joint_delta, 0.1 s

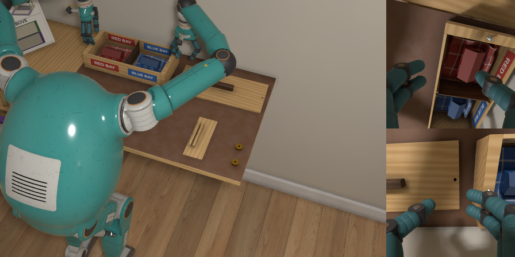R joints 115 67 -70 90 98 -97 -42, 566 -217 136, 0 -1 -100, -3 100 -1, 40, tips 0 -29 145, 12 28 146, -12 28 147. L joints 122 71 -71 106 -73 92 73, 498 156 174, 2 -9 -100, 99 16 1, 65, tips 0 41 146, 12 -41 147, -12 -40 147. Torso joints 359. Base. Camera -808 -679 1349, 63 19 -75, 33 -94 4

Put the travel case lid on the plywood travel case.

R478538501502497510650500t500500500i500500500m500500500 L500532511530518499523501t500500500i500500500m500499500 B500500500
